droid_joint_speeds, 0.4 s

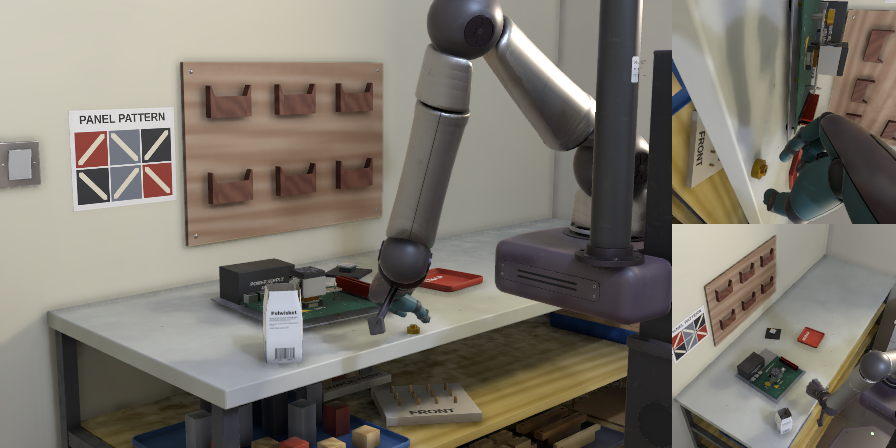R joints -85 54 -21 121 118 -47 -81, 335 161 33, 14 -78 -61, 98 18 0, 20, tips 15 22 125, 15 72 126, 6 44 74, -10 40 66, -21 39 59. Torso joints 726. Base. Camera -819 1132 445, 81 -57 -17, -58 -82 0

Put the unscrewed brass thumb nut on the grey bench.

[0.01, 0.12, 0.03, -0.05, -0.02, 0.03, 0.09, 0.79, 0.000, 0.000, 0.000, 0.000, 0.000, 0.000, 0.000, 0.000, 0.000, 0.000, 0.000, 0.000, 0.000, 0.000, 0.000, 0.000, 0.000, 0.000, 0.000]
